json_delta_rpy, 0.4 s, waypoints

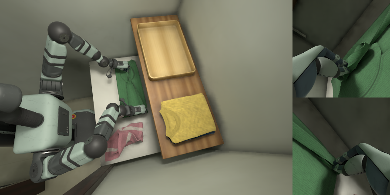R 580 48 27, 34 2 -94, 94 7 34, 0, tips 12 30 105, 19 39 105, 3 40 105, -10 38 102. L 503 353 38, 33 3 -94, -94 -6 -34, 0, tips 11 -31 106, 19 -39 105, 2 -39 106, -11 -38 102. Base. Camera 473 -165 965, 14 30 -94, 98 -14 10

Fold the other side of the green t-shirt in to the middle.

{"right": {"position": {"x": -0.5, "y": -0.7, "z": -0.4}, "rotation": {"roll": -0.2, "pitch": 0.8, "yaw": 0.0}, "thumb": {"thumb_x": 2.8, "thumb_y": 21.1, "thumb_z": -8.1}, "index": {"index_x": -3.1, "index_y": -10.2, "index_z": -5.1}, "middle": {"middle_x": 0.7, "middle_y": -5.8, "middle_z": -3.1}, "ring": {"ring_x": 0.0, "ring_y": 0.7, "ring_z": 0.0}}, "left": {"position": {"x": -2.3, "y": 0.2, "z": -1.7}, "rotation": {"roll": -0.1, "pitch": 0.6, "yaw": 0.0}, "thumb": {"thumb_x": 3.7, "thumb_y": -22.9, "thumb_z": -8.9}, "index": {"index_x": -3.5, "index_y": 10.3, "index_z": -5.2}, "middle": {"middle_x": 1.7, "middle_y": 5.8, "middle_z": -3.2}, "ring": {"ring_x": 0.0, "ring_y": 0.1, "ring_z": 0.0}}, "base": {"forward": -0.2, "left": 0.0, "turn_left": 0.0}}
